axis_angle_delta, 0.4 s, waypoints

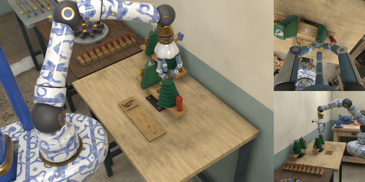R 517 168 212, 0 0 -100, 11 -99 0, 22, tips 0 -19 146, 16 10 147, -16 9 147. Base. Camera 257 -822 1040, 10 74 -67, 97 -21 -10

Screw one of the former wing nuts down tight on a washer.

position: -0.1 0.2 0.0; rotation: 0.00 0.00 1.00 52.1; gripper: 2.2; thumb: 0.0 0.0 0.0; index: -0.1 0.0 0.0; middle: 0.0 0.0 0.0
base: 0.0 0.0 0.0
